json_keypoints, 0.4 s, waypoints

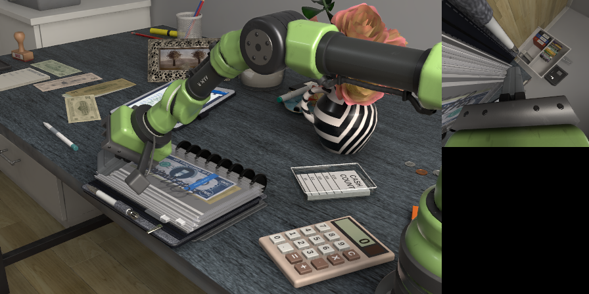R 488 -255 800, 75 -10 -65, 59 54 60, 0. Camera 152 491 1199, 18 -89 -42, -98 -20 -1
{"arm": {"points": [397.9, -242.7, 878.5, 482.1, -260.5, 794.2, 493.9, -249.7, 806.2]}}

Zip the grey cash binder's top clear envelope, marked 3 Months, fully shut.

{"arm": {"points": [352.0, -220.1, 882.7, 430.7, -226.2, 791.7, 442.4, -214.8, 803.3]}}
